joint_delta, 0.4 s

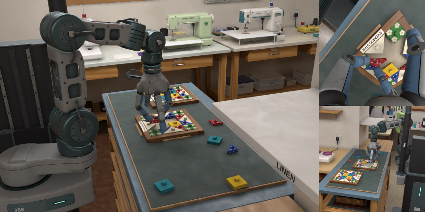R joints -79 -33 -6 117 0 69 21, -16 431 76, 0 0 -100, -1 100 0, 21, tips 0 -20 158, 107 0 150, 0 20 157, -107 0 150. Torso joints 499. Base. Camera 991 192 547, -89 23 -39, 26 96 -4

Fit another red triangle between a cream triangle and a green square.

R499501504507498490508485t500505498i500500500m500493497r500500500 B500500500
